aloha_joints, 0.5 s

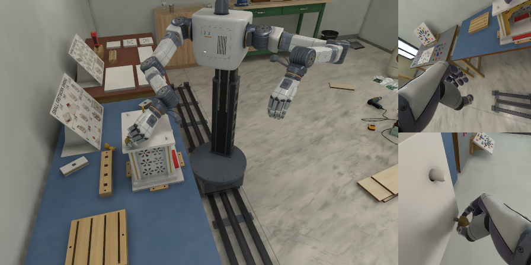R joints 71 4 -66 53 1 -71 5, 797 -111 263, 37 -75 -55, 90 44 -1, 12, tips 15 28 124, 15 65 125, 7 45 63, -10 43 56, -22 42 51. L joints 67 84 -56 113 87 -65 9, 501 381 327, 0 0 -100, -94 34 0, 32, tips 15 -23 124, 21 -70 126, 4 -70 125, -13 -70 121, -27 -73 109. Torso joints 765. Base. Camera 1380 422 895, -72 -30 -63, -38 93 -1
[1.177, 1.463, -0.971, 1.966, 1.515, -1.142, 0.154, 0.33, 0.015, -0.023, 0.124, 0.021, -0.070, 0.126, 0.004, -0.070, 0.125, -0.013, -0.070, 0.121, -0.027, -0.073, 0.109, 1.238, 0.062, -1.151, 0.929, 0.024, -1.246, 0.085, 0.13, 0.015, 0.028, 0.124, 0.015, 0.065, 0.125, 0.007, 0.045, 0.063, -0.010, 0.043, 0.056, -0.022, 0.042, 0.051, 0.765, 0.000, 0.000, 0.000]

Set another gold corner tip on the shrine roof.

[1.177, 1.462, -0.972, 1.966, 1.513, -1.142, 0.155, 0.33, 0.015, -0.023, 0.124, 0.021, -0.070, 0.126, 0.004, -0.070, 0.125, -0.013, -0.070, 0.121, -0.027, -0.073, 0.109, 1.231, 0.062, -1.183, 0.911, 0.029, -1.225, 0.117, 0.00, 0.018, 0.055, 0.114, 0.019, 0.039, 0.115, 0.007, 0.045, 0.063, -0.011, 0.042, 0.056, -0.021, 0.041, 0.051, 0.766, 0.000, 0.000, 0.000]
